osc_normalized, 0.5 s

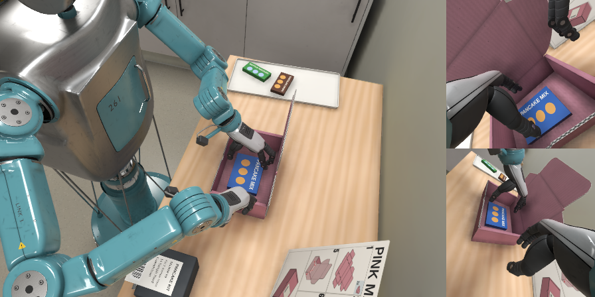R 491 -185 120, 1 1 -100, 56 83 2, 45, tips 15 17 124, 21 76 125, 4 77 125. L 486 2 85, 2 1 -100, -100 -2 -2, 90, tips 15 7 124, 21 -96 127, 4 -100 125. Base. Camera 568 -504 848, -17 56 -81, 96 29 0

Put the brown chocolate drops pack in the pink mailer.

[0.000, 0.000, 0.000, 0.000, 0.000, 0.000, 0.06, 0.000, 0.000, 0.000, 0.000, 0.000, 0.000, 0.000, 0.000, 0.000, 0.013, 0.622, 0.127, 0.007, -0.005, -0.049, -0.86, 0.000, 0.000, 0.000, 0.000, 0.000, 0.000, 0.000, 0.000, 0.000, 0.000, 0.000, 0.000]
